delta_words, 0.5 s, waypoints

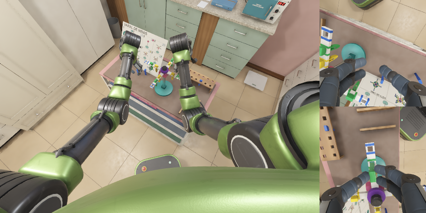R 123 629 556, -1 100 -2, -55 -3 -84, 8, tips 0 -13 145, 12 11 147, -12 12 146. L -152 664 568, 21 98 -2, -94 21 28, 23, tips 0 20 146, 12 -20 147, -12 -19 146. Base. Camera 934, 0 90 44, 100 0 0

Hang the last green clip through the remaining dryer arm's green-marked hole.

R left 1 down 9 tipaway 0 close 8t500507497i500494498m500495499 L right 0 close 1t500501500i500501500m500500500 B500500500
